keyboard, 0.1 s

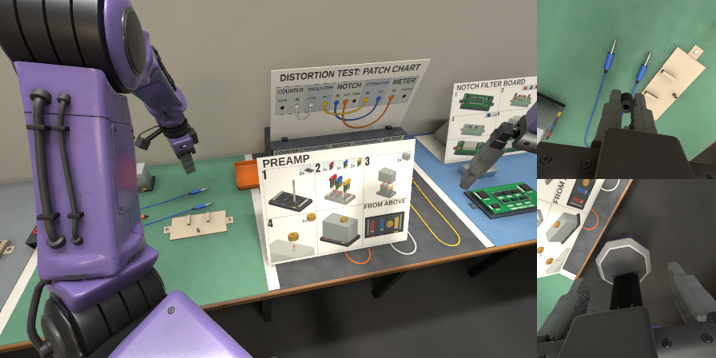R 335 239 204, 0 100 0, 81 0 -59, 94. L -238 465 503, 1 100 0, 54 0 -84, 15. Base. Head 36 46. Camera 623, 0 72 70, 100 0 0

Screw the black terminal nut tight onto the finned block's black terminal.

L> x15 B 0 0 3.5
